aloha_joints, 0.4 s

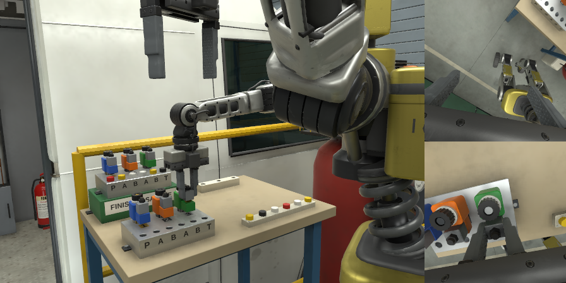R joints 84 18 -93 86 -96 84 92, 461 -39 108, 0 0 -100, -40 -91 0, 25. L joints 16 129 28 126 -33 97 -136, 225 257 412, 0 0 -100, 0 -100 0, 110. Torso joints 445. Base. Camera -66 637 391, 54 -82 -17, -84 -55 -2
[0.276, 2.249, 0.481, 2.203, -0.573, 1.687, -2.366, 1.00, 1.464, 0.321, -1.631, 1.506, -1.668, 1.474, 1.609, 0.23, 0.445, 0.000, 0.000, 0.000]

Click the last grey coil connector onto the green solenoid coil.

[0.264, 2.253, 0.481, 2.196, -0.576, 1.684, -2.372, 1.00, 1.433, 0.314, -1.649, 1.480, -1.693, 1.441, 1.596, 0.00, 0.445, 0.000, 0.000, 0.000]
